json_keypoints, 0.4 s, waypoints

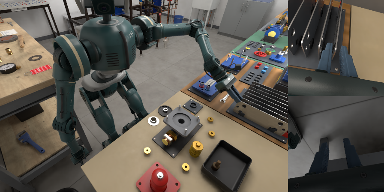R 7 -369 275, -27 1 -96, 0 -100 -1, 30. L 622 301 869, 84 0 -54, 0 -100 0, 16. Base. Camera 669 -396 1354, -52 53 -67, 70 71 1
{"right": {"points": [38.8, -370.2, 390.5, 6.8, -344.4, 275.0, 7.0, -393.9, 274.5]}, "left": {"points": [521.4, 300.8, 934.7, 622.1, 283.2, 869.4, 622.1, 318.7, 869.5]}, "base": [0.0, 0.0, 0.000]}

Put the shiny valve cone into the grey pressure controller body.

{"right": {"points": [38.6, -370.6, 390.7, 6.7, -344.8, 275.2, 6.8, -394.4, 274.8]}, "left": {"points": [457.3, 321.3, 994.2, 558.4, 283.9, 929.3, 558.2, 359.5, 929.6]}}
